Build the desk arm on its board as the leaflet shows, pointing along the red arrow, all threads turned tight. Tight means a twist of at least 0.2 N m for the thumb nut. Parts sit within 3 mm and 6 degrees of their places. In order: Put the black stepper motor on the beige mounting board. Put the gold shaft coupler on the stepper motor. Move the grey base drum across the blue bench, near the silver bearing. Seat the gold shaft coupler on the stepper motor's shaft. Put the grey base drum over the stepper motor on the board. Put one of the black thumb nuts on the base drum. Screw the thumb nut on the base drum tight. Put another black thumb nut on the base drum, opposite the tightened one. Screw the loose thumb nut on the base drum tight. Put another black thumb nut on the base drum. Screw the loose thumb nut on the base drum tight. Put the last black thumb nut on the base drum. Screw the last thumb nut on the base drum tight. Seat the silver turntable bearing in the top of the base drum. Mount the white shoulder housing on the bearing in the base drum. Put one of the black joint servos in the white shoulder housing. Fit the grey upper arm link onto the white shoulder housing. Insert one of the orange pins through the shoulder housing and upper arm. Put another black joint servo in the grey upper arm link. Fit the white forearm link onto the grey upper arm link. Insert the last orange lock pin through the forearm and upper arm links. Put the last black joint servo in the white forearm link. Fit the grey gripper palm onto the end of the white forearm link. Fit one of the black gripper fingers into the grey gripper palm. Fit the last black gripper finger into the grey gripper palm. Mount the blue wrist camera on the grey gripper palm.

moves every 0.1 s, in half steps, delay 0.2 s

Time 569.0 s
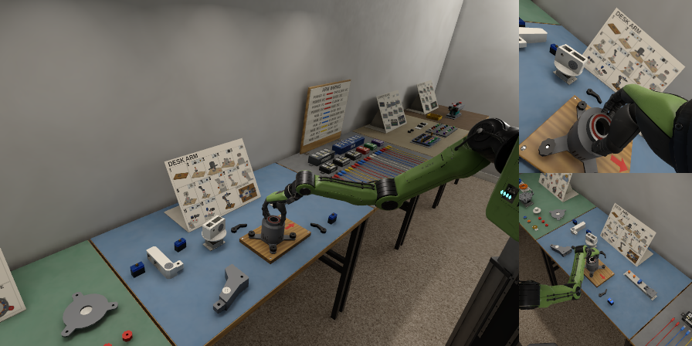C528 R520679500500600501423499564052t515509625i523576626m506576625r490543556e613635481

Rt500491500i500514500m500513500r500499505
Ri500513500m500512500r500499505
Rt500499500i500507499m500509500r500499506
R500502500i500501500m500503500r500499506
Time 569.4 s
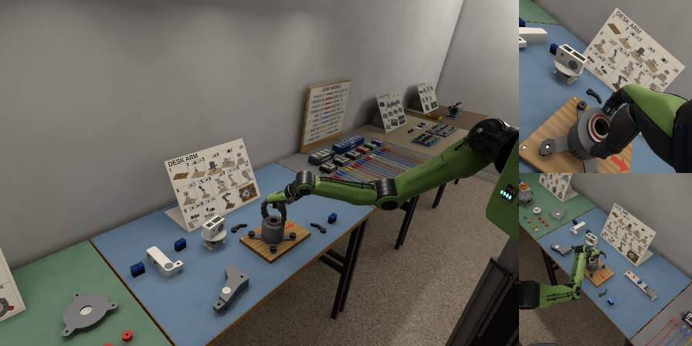C528 R520679500500600501423500564070t515502625i523588626m506586625r490542559e613635481

Rt500511500i500494500m500494499r500499503
Rt500519500i500490501m500488499r500500498
Rt501521499i500489500m500488499r500500497
Rt500517500i500493500m500488499r500500497
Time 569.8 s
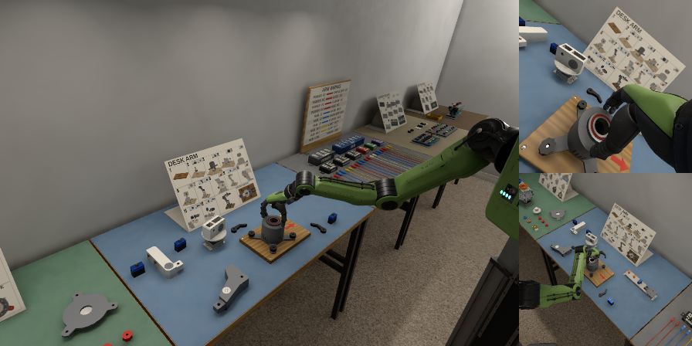C528 R520679500500600501423500564069t515505625i523589625m506589625r490541565e613635481

R500492500t500513500i500496500m500490499r500500497
R498476500t500511500i500498500m500491499
R496462500502502500500t500508500i500499500m500492499r500500497
R494460500t500492500i500505500m500506501r500499506
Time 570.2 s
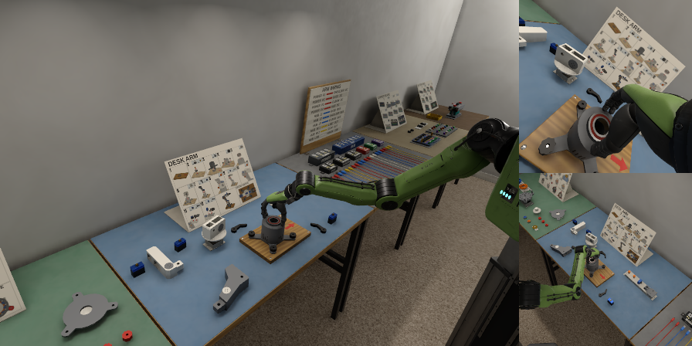C528 R520678500500600501423500564059t515510625i524584626m506585625r490541561e613635481

R484458505m500508501r500499506
R469452514
R454440521r500501502
R446428522
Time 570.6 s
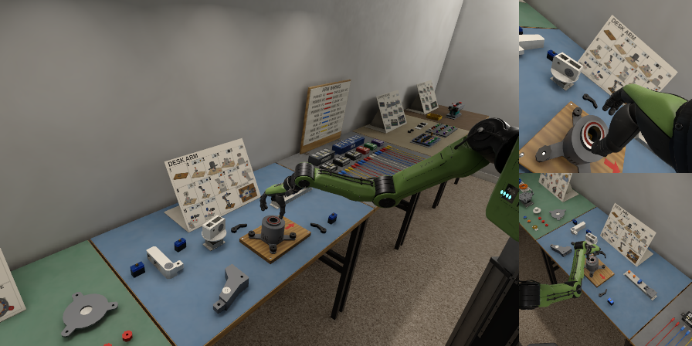C528 R518671500500600502423499564064t515508625i524587626m506586625r490540564e611633481

R446420524
R450418525500498500500
R456424523
R465434518498498500500
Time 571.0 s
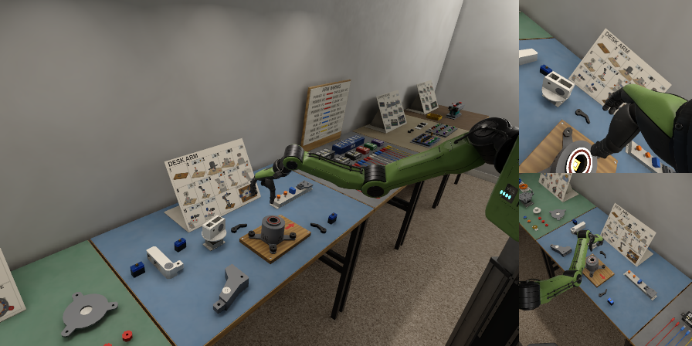C528 R508657505501600502424499565068t515505625i524588626m506588625r490540566e599622481

R477454512
R492478505500498500500
hold
hold
